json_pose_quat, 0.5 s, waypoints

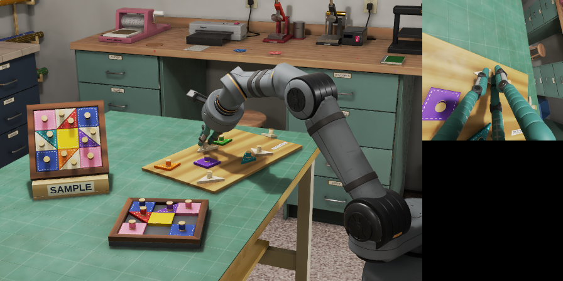R 664 -220 44, 52 -50 -69, 50 -48 72, 18. Camera 7 1317 641, 36 -87 -34, -93 -38 -2
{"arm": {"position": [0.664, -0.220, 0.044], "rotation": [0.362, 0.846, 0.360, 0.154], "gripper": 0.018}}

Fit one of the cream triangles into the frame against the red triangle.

{"arm": {"position": [0.664, -0.219, 0.058], "rotation": [0.361, 0.846, 0.361, 0.156], "gripper": 0.000}}
